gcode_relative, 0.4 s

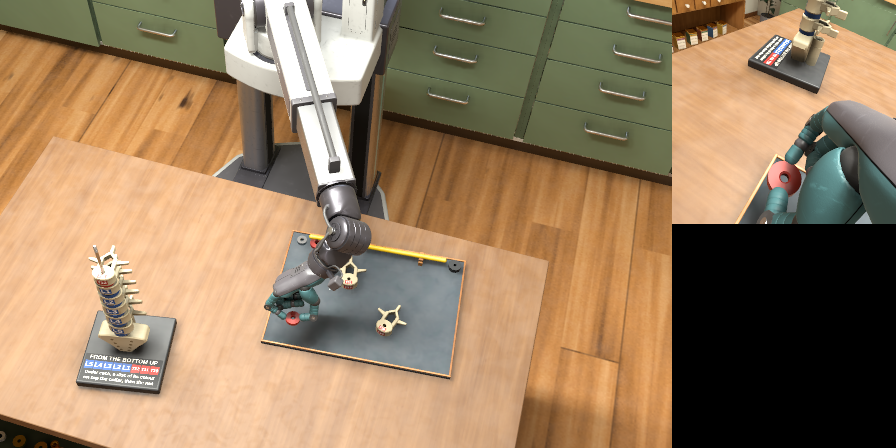R 728 257 81, 36 14 -92, 19 -98 -7, 8, tips 18 27 105, 18 67 105, 7 32 78, -8 29 70, -16 30 62. Base. Camera 1570 564 1615, -58 -15 -80, -29 96 3

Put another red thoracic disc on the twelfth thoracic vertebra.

G91 G1 X18.0 Y-43.6 Z80.3 A0.0 B0.0 C0.0 S0.0
M100 (middle) 0.0 0.2 -3.0
M100 (ring) 0.2 -0.6 -3.0
M100 (little) -0.5 0.3 -2.3
